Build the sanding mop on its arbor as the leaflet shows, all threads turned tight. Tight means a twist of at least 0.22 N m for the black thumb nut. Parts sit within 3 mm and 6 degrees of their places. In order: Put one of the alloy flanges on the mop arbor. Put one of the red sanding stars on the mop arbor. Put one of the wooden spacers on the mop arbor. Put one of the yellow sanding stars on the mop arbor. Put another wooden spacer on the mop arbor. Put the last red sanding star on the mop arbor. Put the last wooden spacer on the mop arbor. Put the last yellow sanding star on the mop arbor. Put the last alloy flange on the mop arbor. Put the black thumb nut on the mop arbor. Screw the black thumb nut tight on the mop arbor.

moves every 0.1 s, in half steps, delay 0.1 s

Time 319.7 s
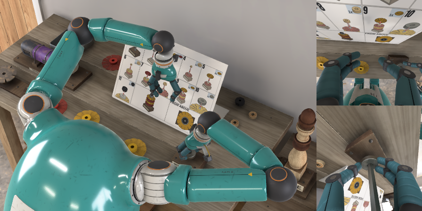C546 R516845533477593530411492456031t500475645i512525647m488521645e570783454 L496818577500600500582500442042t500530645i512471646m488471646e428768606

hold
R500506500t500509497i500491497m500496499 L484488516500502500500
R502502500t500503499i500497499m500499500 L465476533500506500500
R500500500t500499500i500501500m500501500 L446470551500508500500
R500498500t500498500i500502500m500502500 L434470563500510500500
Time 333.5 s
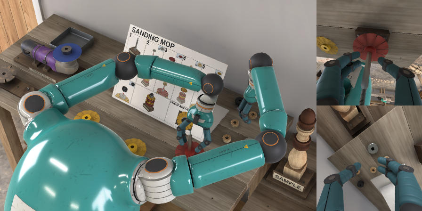C546 R572830560501600500409500458038t500472645i512527647m488527646e569783486 L517833535471593476581510442040t500529646i512471647m488473646e464783577

R484510502500472500500 L473490593505492495500
R482516501500468500500 L452502596505492495500e432486579
R480518501500464500500 L433508587505492495500e419490583
R478518501500462500500 L420508577507492495500e407498582
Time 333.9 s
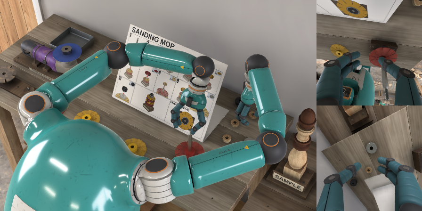C546 R569833560501600500419501442038t500472645i512527647m488527646e569784486 L511830553476594477584509447042t500530646i512471647m488471647e455780589

R478518501500462502500 L413510570507492495500e405500573
R478520499500462502500 L408510564505490495500
R478520499500462500500 L405510557505492497500
R478520501500462500500e500502502 L402512553507492497500
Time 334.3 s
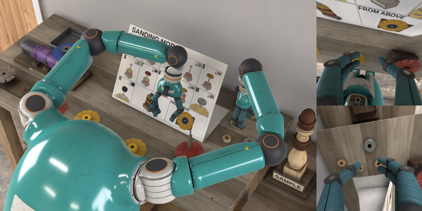C546 R564837560500600500439500421038t500472645i512527647m488527646e569786485 L493833569482596480588507453042t500530646i512471647m488471647e433780606

R478520501500460500500 L400510548507492497500
R478518501500462500500 L398510546505492495500
R478520499498462500500 L397512544505492497500
R478518501498462500500 L397512542507492497500
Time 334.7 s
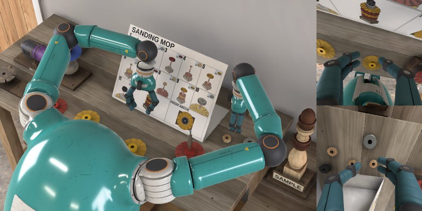C546 R559841560500600500464501407038t500472645i512527647m488527646e569787486 L471835580487598483591505459042t500530646i512471647m488471647e409780614

R476518501500462502500 L395512540507492497500e377490499
R476518501500462502500 L396510538507492497500e373486486
R478516499500464500500 L396510536507492497500e374486474
R482516499500468500500 L394512535507492497500e376490462
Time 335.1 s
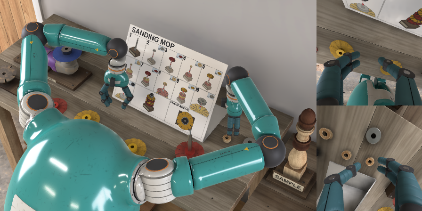C546 R554845560500600500492500400038t500472645i512527647m488527646e569789487 L448838589491599487594504465042t500530646i512471647m488471647e381778614

R486510500500474500500 L392510535507492497500e376484448
R488508500500482500500 L392510533507492497500
R494506499500490500500 L393512531507490497500
R498502500 L394512531507490497500
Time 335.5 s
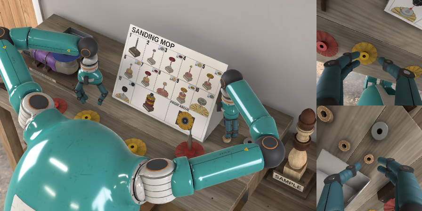C546 R550847560500600500512500401038t500472645i512527647m488527646e569791487 L425840596495599491596503471042t500530646i512471647m488471647e354775603

L393510531506492499500
L394510531506492499500
L401510530507492497500e440480409
L409510527507494497500
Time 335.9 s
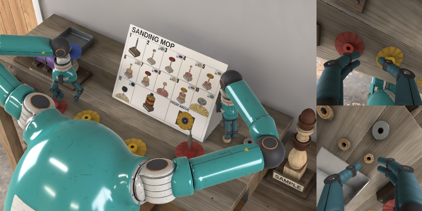C546 R550848560500600500514500401038t500472645i512527647m488527646e569791487 L402843603498600496598501478042t500530646i512471647m488471647e334768583

L428510522506494499500
L447510517
L472506510502498500500
hold
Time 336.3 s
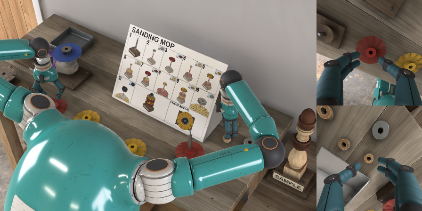C546 R550848560500600500514500401038t500472645i512527647m488527646e569791487 L386845607499600499598500482042t500530646i512471647m488471647e327765568

hold
hold
hold
R501516504t500501500i500499500m500499500
R503532507500498500500t500505499i500495499m500496499
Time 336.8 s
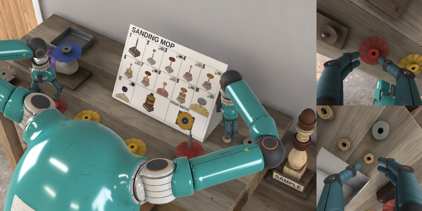C546 R550848560500600500514500401038t500472645i512527647m488527646e569791487 L385845608499600500598501483042t500530646i512471647m488471647e327765567

R501540504t500501500i500498500m500499500
R502536502t500505499i500495499m500496499
R502528500t500505501i500494501m500494501
R500520500t500501500i500499500m500500501
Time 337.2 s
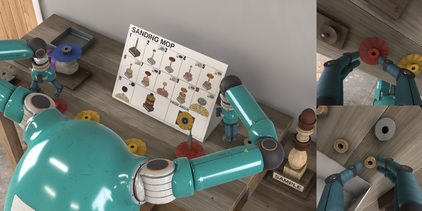C546 R550855561500600500515500401033t500475645i512524646m488525646e569795488 L385845608499600500598501483042t500530646i512471647m488471647e327765568

R500512500t500505499i500496499m500496499
Rt500504500i500495500m500495500
Rt500504501i500496500m500495500
Rt500498501i500496501m500501501
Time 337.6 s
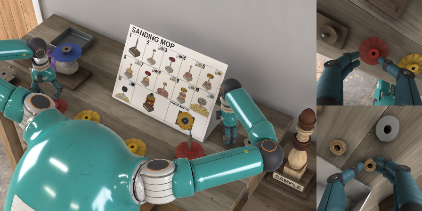C546 R550858561500600500515500401024t500479645i512520646m488521646e569796488 L385845608499600500598501483042t500530646i512471647m488471647e327765568

Rt500503499i500498499m500498499
Rt500508497i500495498m500494498
R500498500t500510497i500496498
R500486500498502500500
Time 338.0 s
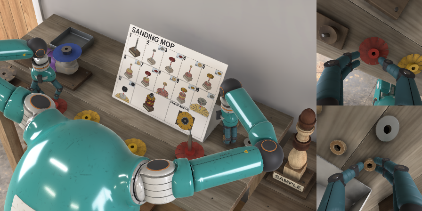C546 R550858561500600500515500401023t500479645i512518646m488520647e569796488 L385845608499600500598501483042t500530646i512471647m488471647e327765568

R498470500500508500500t500509497i500494498m500492498
R496456497500516500500i500493498e500474498
R495448495500524500500t500509497e500470498
R489440494500532500500e501472496
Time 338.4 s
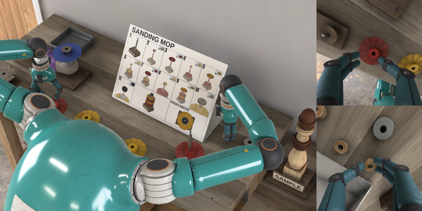C546 R550852561500600500508500400022t500481645i512518646m488520647e569793488 L385845608499600500598501483042t500530646i512471647m488471647e327765568

R483436492500536500500i500493498e498468500
R478432487500538500500t500510497e499468496
R472434484500538500500t500510496e499472496
R468440481500536500500m500491497e499472494
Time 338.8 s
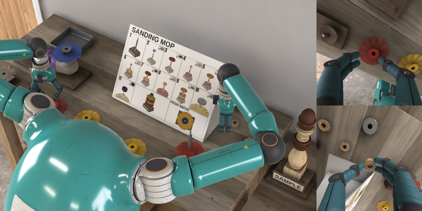C546 R547838559500600500482500402022t500481645i512518646m488520647e569786487 L385845608499600500598501483042t500530646i512471647m488471647e327765568

R466438481500536500500t500511496i500492497 L500498500
R463444478500538502500
R461446476500538502500
R460450472500536500500
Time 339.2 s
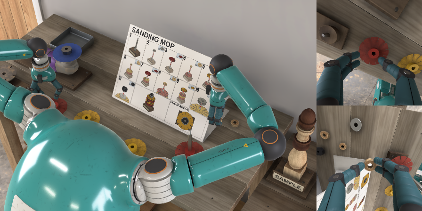C546 R539825554500600500456500410021t500481645i512518646m488520647e568780486 L385845608499600500598501483042t500530646i512471647m488471647e327765567

R456452469500536500500
R452456467500538500500t500512495i500491497m500490497
R450460467500538500500
R451468463500538500500
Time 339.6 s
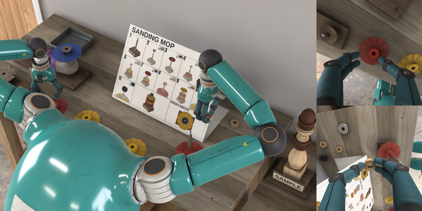C546 R530815548500600501433500426021t500481645i512518646m488520647e567774485 L385845608499600500598501483042t500530646i512471647m488471647e327765567

R451474459500536502500e493470489
R456486457500534502500
R463496460500530500500
R476506468500522500500
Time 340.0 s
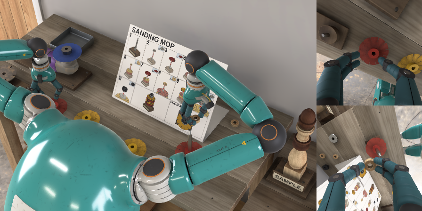C546 R519809539500600501416500446021t500481645i512518646m488520647e566768483 L385845608499600500598501483042t500530646i512471647m488471647e327765567

R485512478500516502500
R493510489
hold
R500500500498500500500
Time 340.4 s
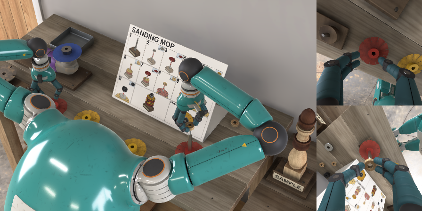C546 R515811534499600501410500457021t500481645i512518646m488520647e567768481 L385845608499600500598501483042t500530646i512471647m488471647e327765567

hold
hold
R502508498500496500500
R502518498500492500500
